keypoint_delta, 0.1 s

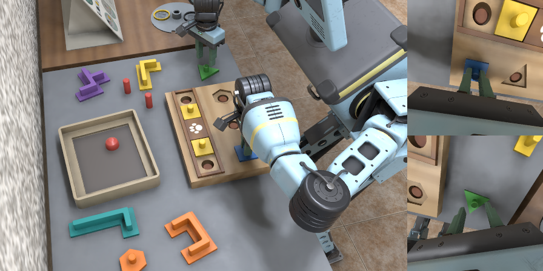R 9 960 1168, 0 100 -1, -70 0 71, 44. L 115 968 811, 0 100 1, -24 -1 97, 17. Base. Camera 1022, 0 75 66, 100 0 0

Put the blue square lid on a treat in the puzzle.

R500500500 L500504500502501494499501506 B500500500
